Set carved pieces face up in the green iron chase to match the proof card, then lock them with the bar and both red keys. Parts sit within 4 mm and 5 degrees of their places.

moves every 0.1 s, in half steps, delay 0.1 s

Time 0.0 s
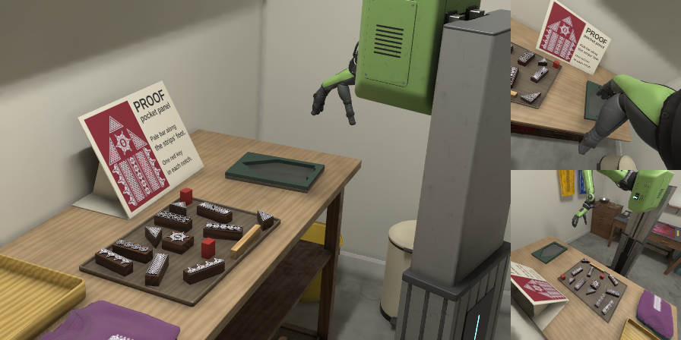C522 R556640689500600500424500565096t515488623i521606624m504606625r487607622e614532693

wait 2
Ri501500500r500489501
Ri502500500m501500500r500458494
Ri502500500m502500500r502437467
Rm502500500r503450448
Rr502479458
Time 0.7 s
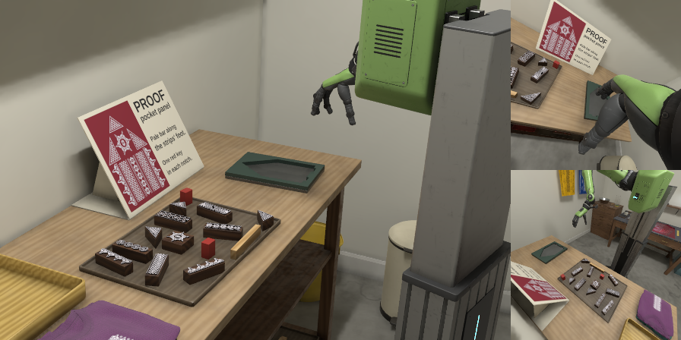C522 R556640689500600500424500565096t515488623i523605624m505606625r488562613e614532693

Rr501496480
Rr500499493
Rt500501500i500498501m500499500r500500495
R497502493496500500500t500509501i500488501m500491500r500501496
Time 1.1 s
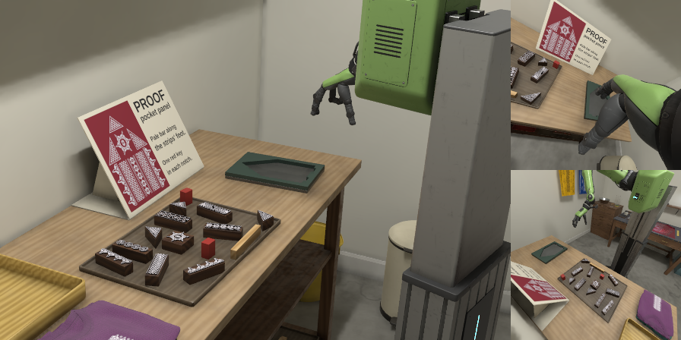C522 R556640689500600500424500565096t515488623i523606624m506606625r490539570e614532693

R495506482487502501500t500511501i500486501m500488500
R490512468476504501500t500514501i501489500m500488500
R488518452465504499500t500512500i501490500m500488500
R489520443457506497500t500506500i500496500m500490500
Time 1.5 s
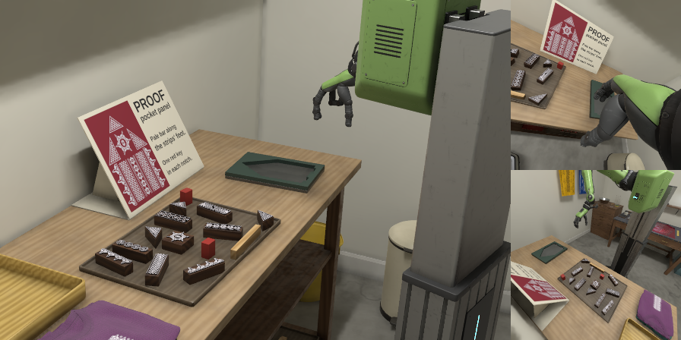C522 R555642685499600491425505565079t515499624i523591626m506595625r490540566e611532693

R491518435452510493500t500506500i500496500m500495500
R495516433451512488500t500503500i500500499m501500500
R498512435451512484500t500510500i500497500m500498500r500500499
R502508440455512481500t500501500i500499500m500499500r500499500
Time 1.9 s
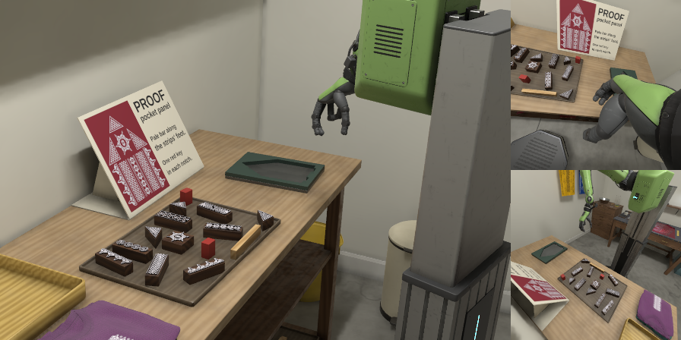C522 R554645671502591459430531564063t515508624i524586625m506586625r490540566e599529693

R504506446462514478500t500507499i500495500m500494499r500500499
R507504455470512481500t500497500i500499500m500499500r500500501
R506502468477508483500i500501500
R505500482488504490500i500502500
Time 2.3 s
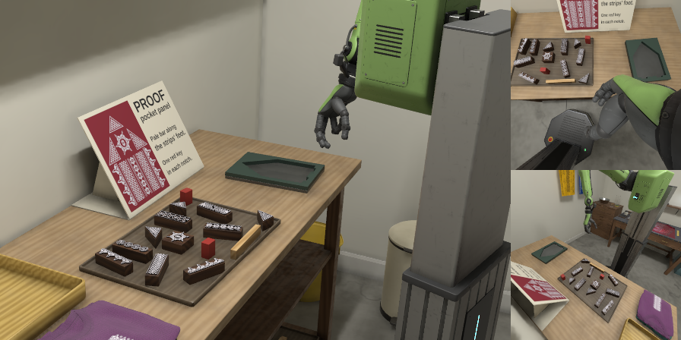C522 R555646659510575435442557558054t515514624i524582625m506582625r490540566e587528692

R503500492495502497500
hold
R500498500500500500500
hold
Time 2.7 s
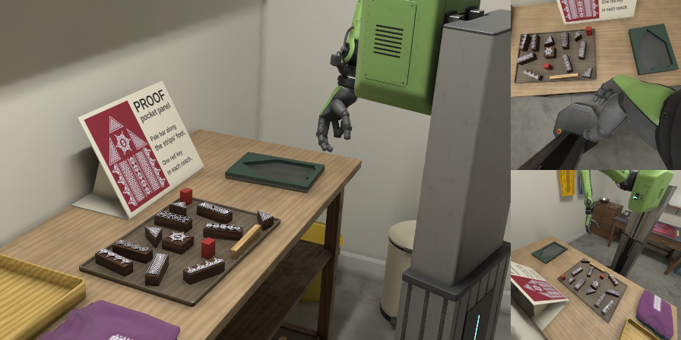C522 R556646656511571430446563555059t515510624i524584625m506584625r490540567e585529692

Rt500501500i500499500m500499500
R503504507501504503500t500504500i500498500m500498500r500500499
R508510517503510507500t501513499i499494500m500494499r500500498
R516518531507516511500t500505500i500498500m500498500r500500499
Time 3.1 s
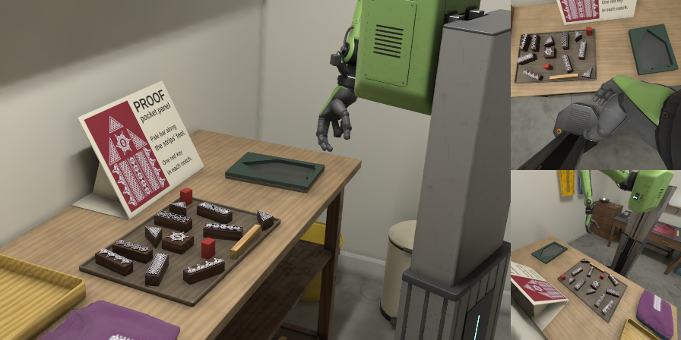C522 R555646657510571430446563556057t515511624i524583625m506583625r490540566e586529692

R524524544509524515500t501512499i500493500m500493499r500500498
R536532558515532517500t499494500i500501500m500501500r500500501
R550538567520538517500i500501500
R563542568523540512500
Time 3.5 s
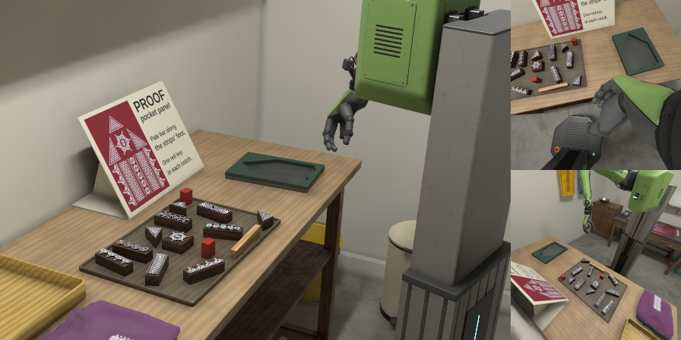C522 R560651666491576435450553569042t516521624i524578625m506577625r490540565e606537695

R574546566524542508500t500497500
R582546561525540502500
R586546554525538494500
R590546549523536491500
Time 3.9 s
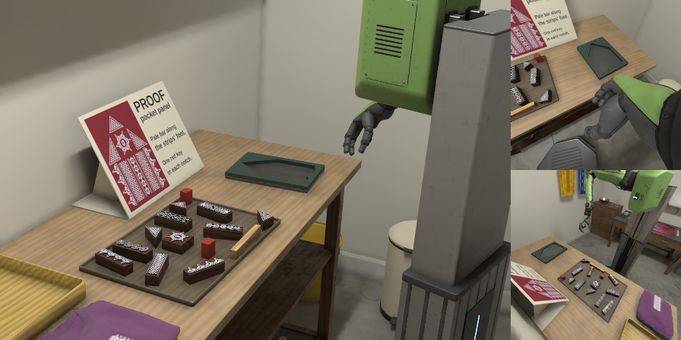C522 R574661681470584454470537588052t515513624i523580625m506581625r490540566e637552688

R594544545520536487500
R598542540520534484500
R600540537521532482500
R600536532520532480500
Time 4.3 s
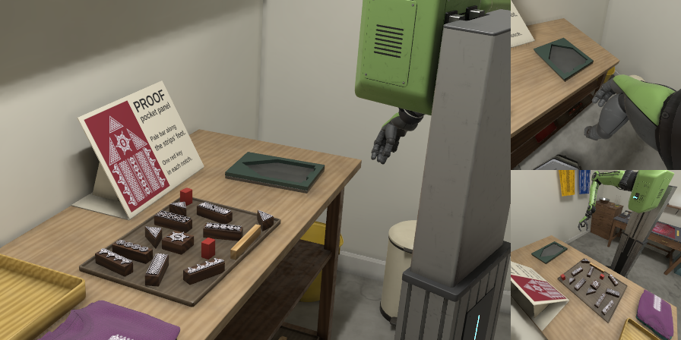C522 R593671691468592476497524597052t515513624i524580625m506581625r490540566e654562676

R602534529519532477500
R603532527516532475500
R600530525515532476500
R595528522513530475500
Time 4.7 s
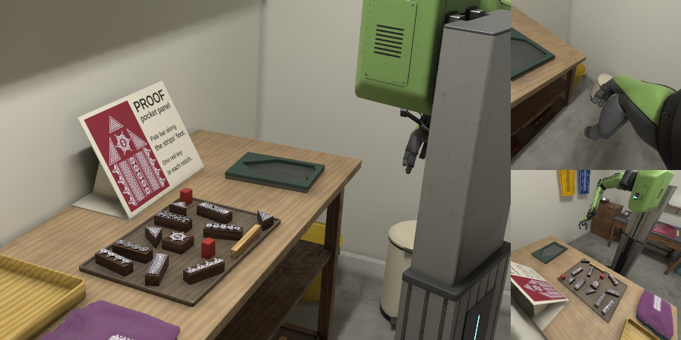C522 R615678699480598495522510597053t515513624i524580625m506581625r490540566e664572663

R589526516512528474500
R574520511508522479500
R554514508505518484500
R532508506504512490500
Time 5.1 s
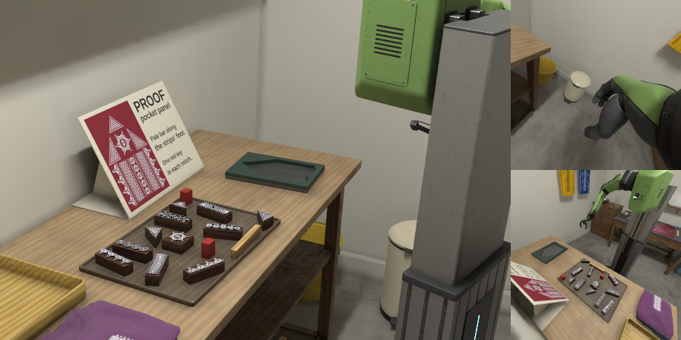C522 R634684702497600505542497591053t515513624i524580625m506581625r490540566e668581654

hold
hold
hold
hold
hold
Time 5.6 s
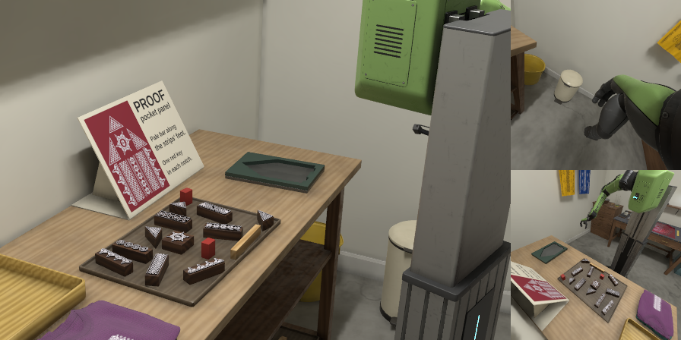C522 R639685703501600506546494589053t515513624i524580625m506581625r490540566e668583652

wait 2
B500500502
B500500513
B500500529
R496498502 B500500542
B500500541
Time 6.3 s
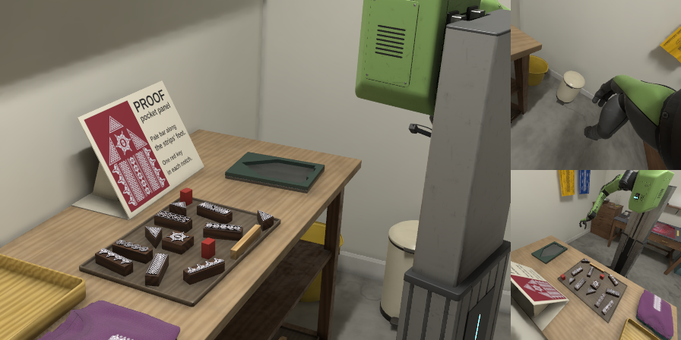C522 R634685705500600506543494590053t515513624i524580625m506581625r490540566e665583655

B500500527
B500500512
R505500496500500500500 B498500508
B495500516
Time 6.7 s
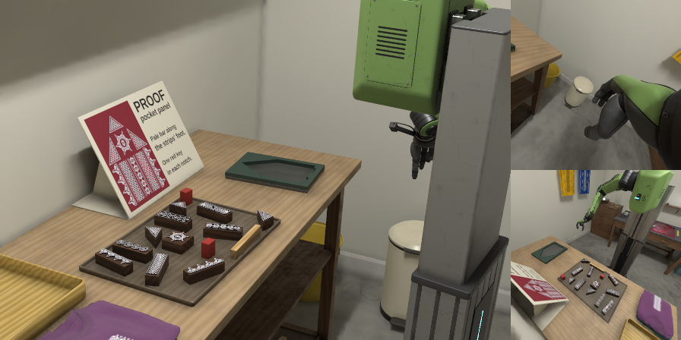C522 R621685709500600506535494593053t515513624i524580625m506581625r490540566e658583661

B493500527
R497500501 B491500537
B489500546
R497500501 B487499554
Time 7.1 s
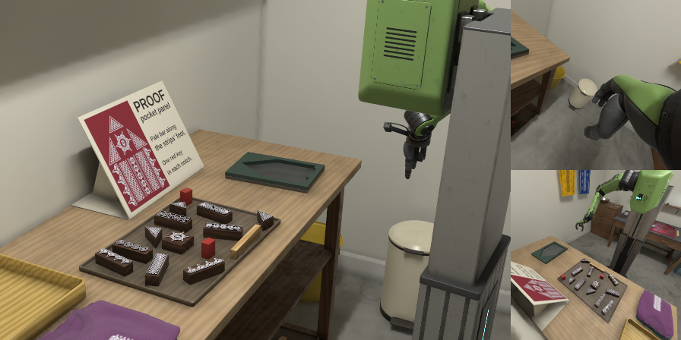C522 R614685710500600506528494596053t515513624i524580625m506581625r490540566e653583665

B485499561
B483499567
R498498499 B482499572
B481499578
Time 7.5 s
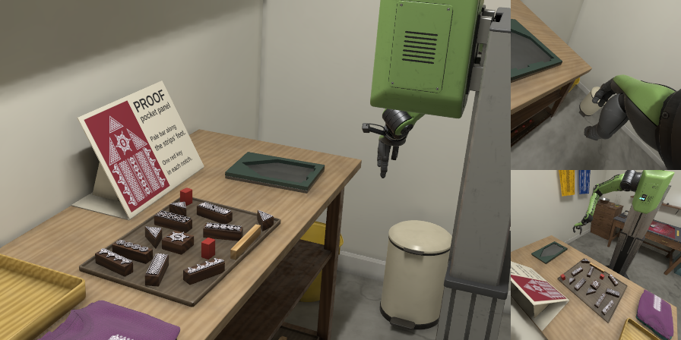C522 R594685710499600506512494599053t515513624i524580625m506581625r490540566e641584672

B480498582
B479498584
B479498584
B479498584
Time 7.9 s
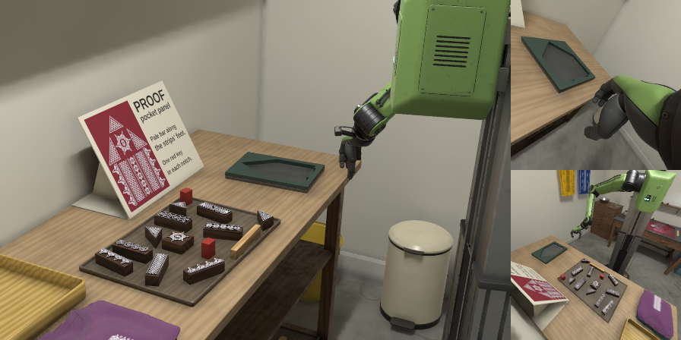C522 R568685704497600506488494599053t515513624i524580625m506581625r490540566e623584678

B480498583
B480498581
B481498578
B482499573
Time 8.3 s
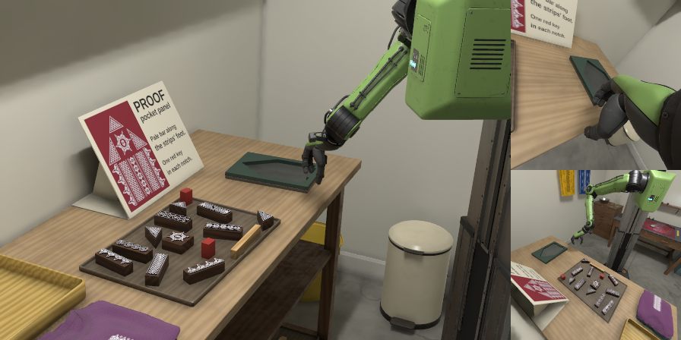C522 R544685692496600505464494593053t515513624i524580625m506581625r490540566e602584680

R500500500 B483499568
B484499563
B486499556
B488499547
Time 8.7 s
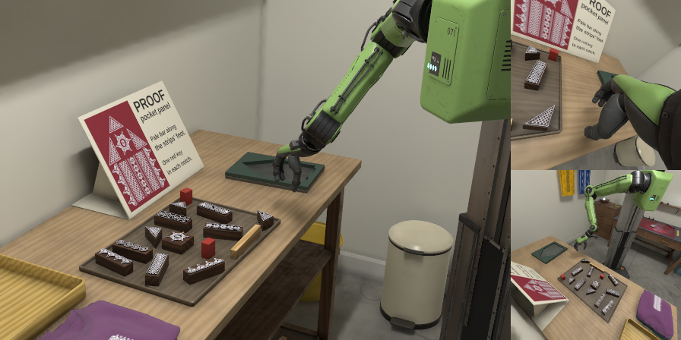C522 R526685678495600504446494584053t515513624i524580625m506581625r490540566e586584678

R500500500 B490499539
R502500501 B493499530
B495499521
B497500512
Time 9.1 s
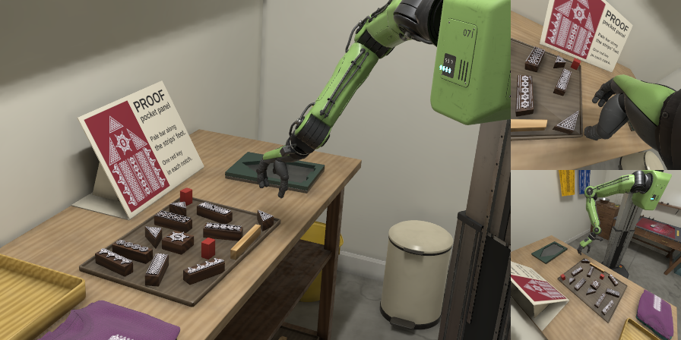C522 R517685668495600504437494577053t515513624i524580625m506581625r490540566e577584675

R502498501
R502498501
R500500500
hold
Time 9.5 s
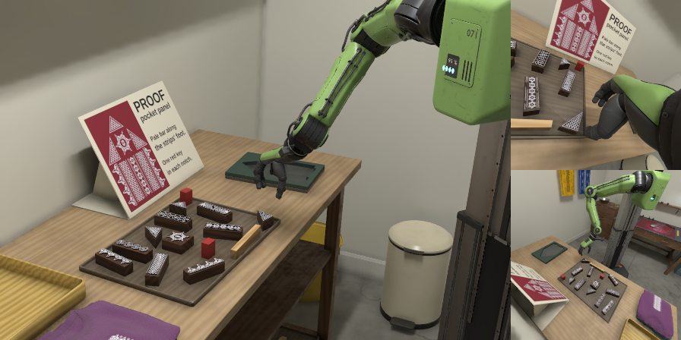C522 R516685666495600503435494576053t515513624i524580625m506581625r490540566e575583675

hold
hold
R497508498
R495518497
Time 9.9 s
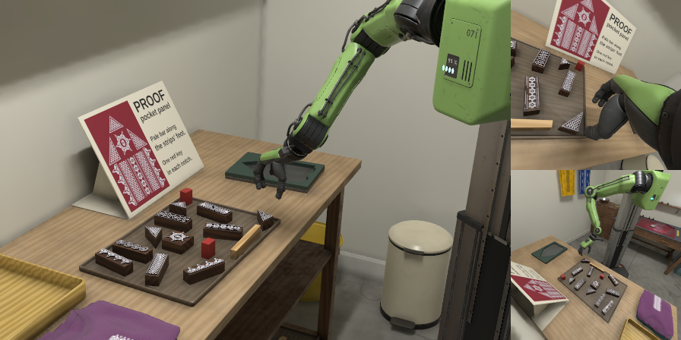C522 R516685666495600503435494576053t515513624i524580625m506581625r490540566e575583675

R492530495498502499500
R490538494499502497500
R490540494499500497500
R493536496498500496500
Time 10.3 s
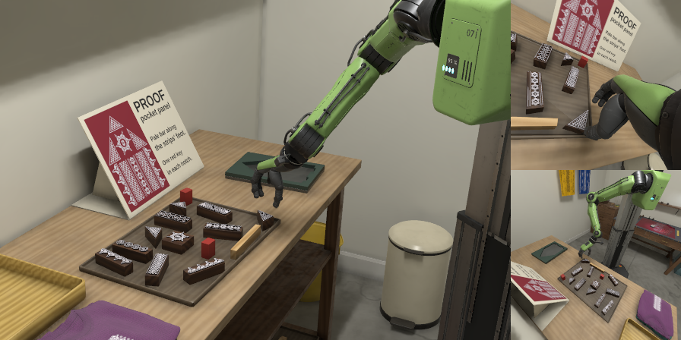C522 R514692665496600503436496577053t515513624i524580625m506581625r490540566e580593671

R496532500
R497526501498500499500
R498516499498500499500
R500504500
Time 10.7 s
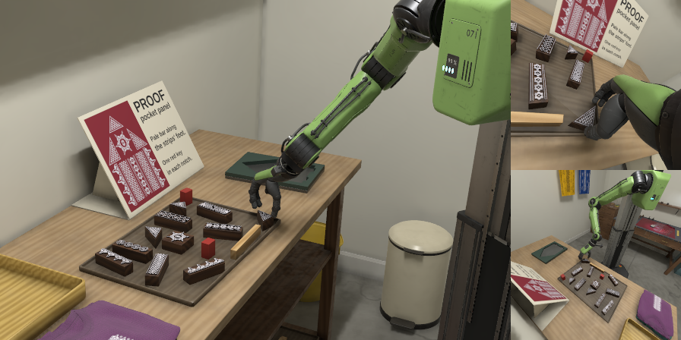C522 R513698665498600501436498577053t515513624i524580625m506581625r490540566e582601666

hold
hold
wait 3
R502500501
hold
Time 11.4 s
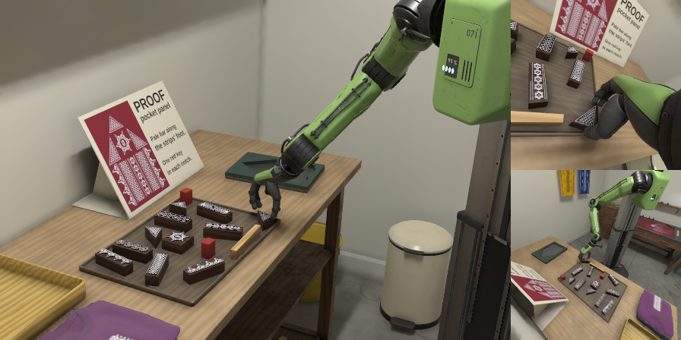C522 R513698665498600501436498577053t515513624i524580625m506581625r490540566e582602666

hold
hold
R500504500
R500508500
R499514497498500499500
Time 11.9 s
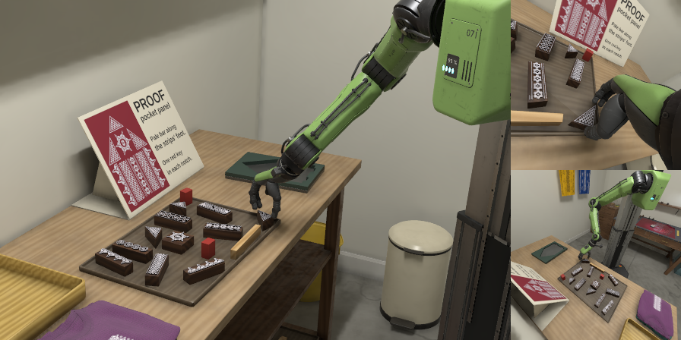C522 R514699665498600501436498577053t515513624i524580625m506581625r490540566e583602666

R499518497
R500516500499500497500
R499510502
R500506500
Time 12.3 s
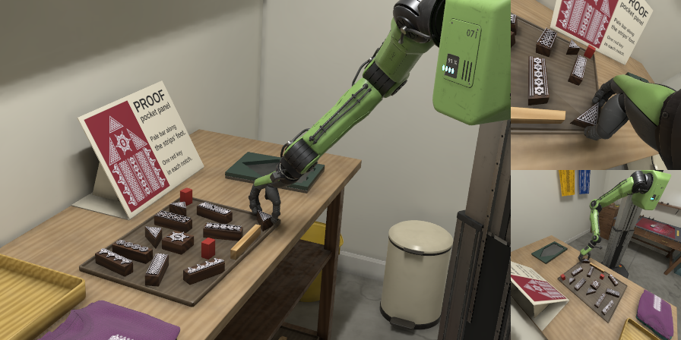C522 R514702665500600500436499577053t515513624i524580625m506581625r490540566e583605664

hold
hold
Rt500505500i500496500m500496500
Rt500512500i500488500m500489500
Rm500489500
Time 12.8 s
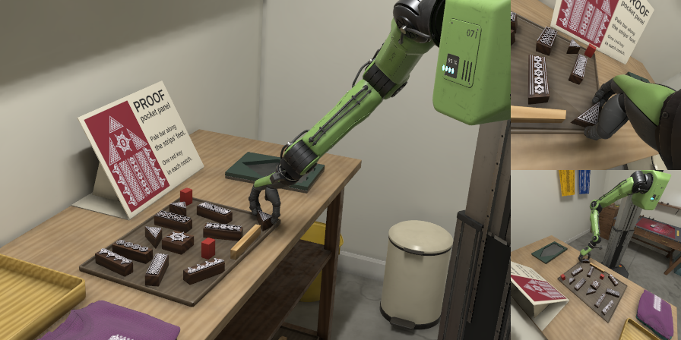C522 R514703665500600500436500577051t515514624i524580625m506580625r490540566e583606663

Rt500503500i500500499m500501500r500500499
Rt501506499i499500499m500502499r500500497
Rt501507498
Rt501509499i499494500m500496500r500500497
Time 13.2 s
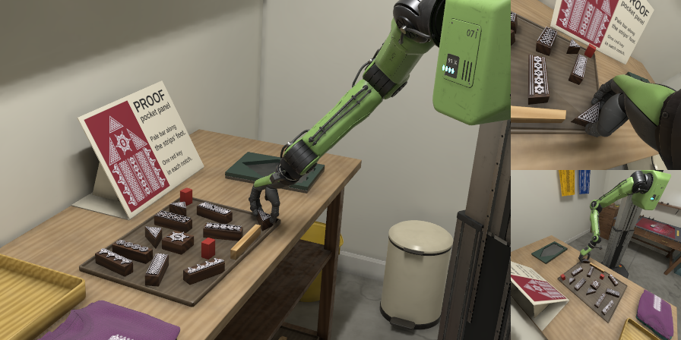C522 R514703665500600500436500577041t515519624i524576625m506575625r490540565e583606663

Rr500500497
R500498500
R500490500t500509499i499493499m501496499r500500497
R500480500501500503500m501496499
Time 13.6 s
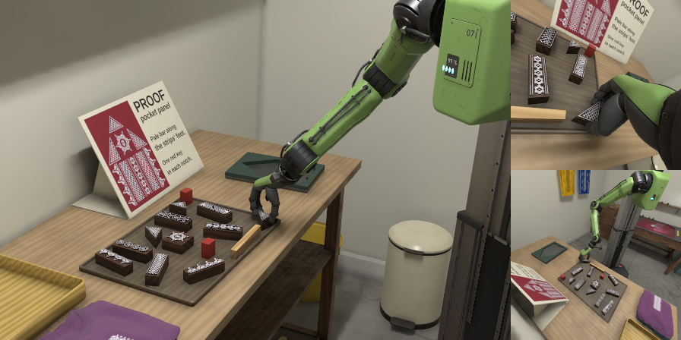C522 R514703665500600500436500577038t515521624i524575626m505573625r490540561e583606663

R501468498501500503500i499493499r500501497
R501458498502500504500
R497436493508494503500
R494422494513490501500r500501498
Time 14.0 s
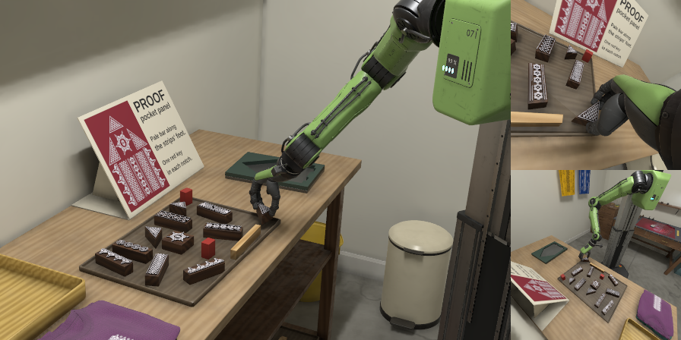C522 R514697665497600501436497577037t515521625i525575626m506572625r490541558e582600667

R504438509509490501500
R515468526497492501500
R517488525
R512496515496498500500
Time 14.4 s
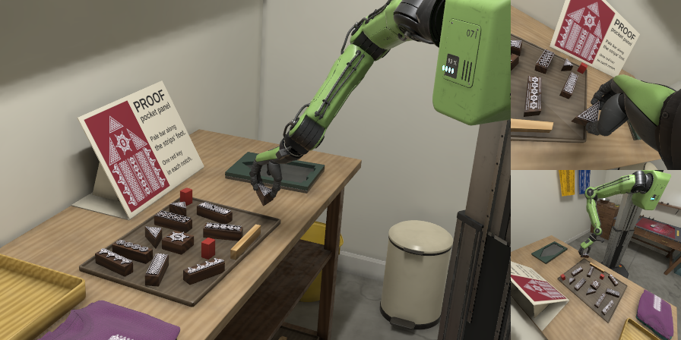C522 R514684667496600506431493572037t515522625i525575626m506572625r490542556e574583675

R506498506
R503498502498500499500
hold
hold
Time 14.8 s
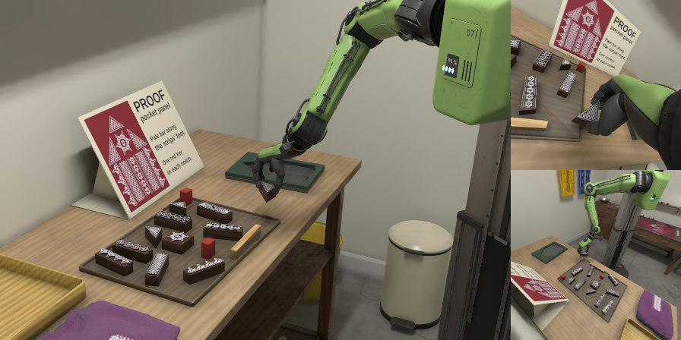C522 R515684669496600503430495572037t515522625i525575626m506572625r490542556e571578676

hold
B500500505
B500500514
B500500526
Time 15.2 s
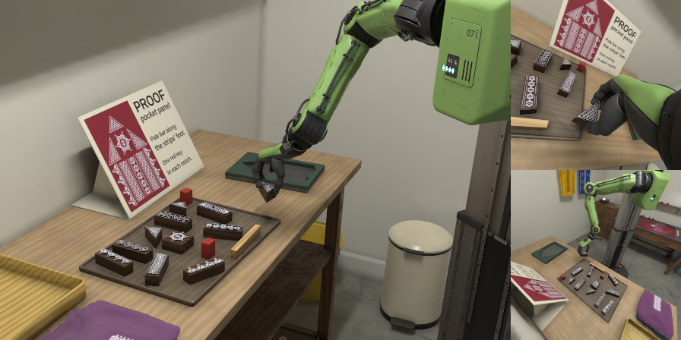C522 R515684668496600503430495571037t515522625i525575626m506572625r490542556e570578676

R498500496 B500500537
B500500546
B500500555
R500500500500500500500 B500500562
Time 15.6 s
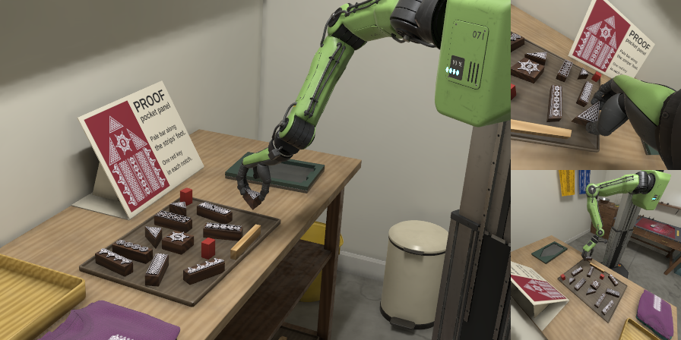C522 R504684655496600503422495563037t515522625i525575626m506572625r490542556e560578670

B500500569
R499498497 B500500574
B500500579
B500500582
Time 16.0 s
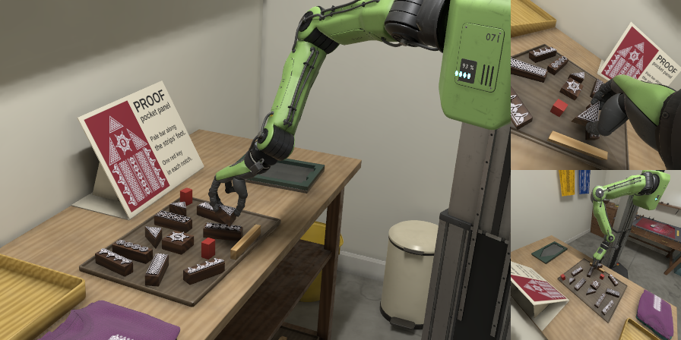C522 R488684630496600501411495546037t515522625i525575626m506572625r490542556e541578656

B500500584
B500500584
B500500582
B500500579
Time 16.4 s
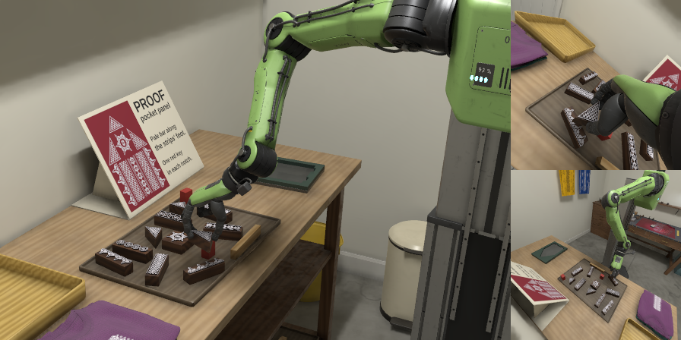C522 R477684596495600501403495523037t515522625i525575626m506572625r490542556e522578634

R500500500 B500500575
B500500569
B500500562
B500500554
